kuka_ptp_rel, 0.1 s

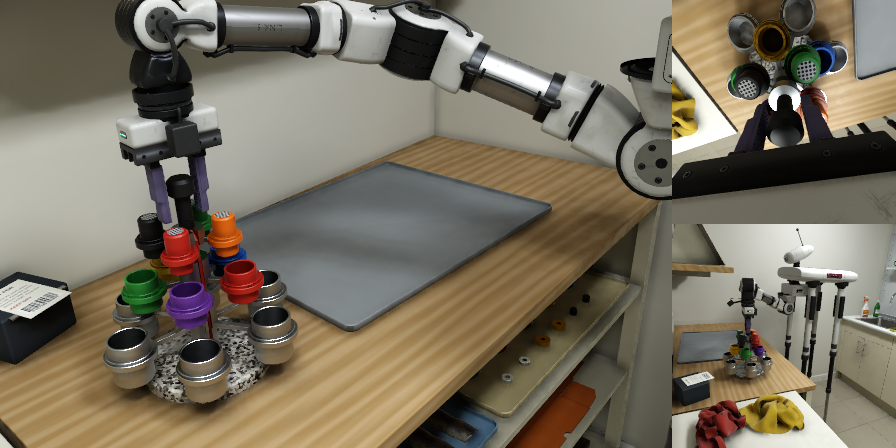R joints -13 112 -92 63 -69 98 86, 665 451 239, -1 0 -100, -15 -99 0, 41. Torso joints 668. Base. Camera 9 853 541, 63 -65 -41, -73 -68 -5

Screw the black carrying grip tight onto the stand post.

PTP_REL {A1 0.10, A2 -0.60, A3 0.91, A4 0.08, A5 -0.78, A6 0.41, A7 -10.99}
